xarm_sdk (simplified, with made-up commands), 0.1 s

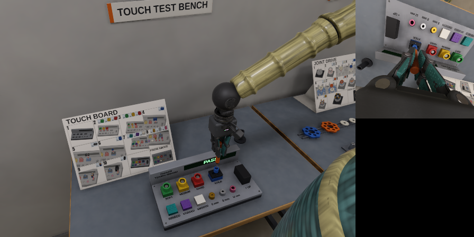R 581 -32 196, 0 -1 -100, -4 100 -1, 11. Base. Camera 52 279 799, 76 -22 -61, -29 -96 -1
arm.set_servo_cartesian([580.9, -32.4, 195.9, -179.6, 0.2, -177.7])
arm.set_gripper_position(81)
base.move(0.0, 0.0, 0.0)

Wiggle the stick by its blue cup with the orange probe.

arm.set_servo_cartesian([581.1, -32.3, 204.9, -179.7, 0.1, -177.7])
arm.set_gripper_position(0)
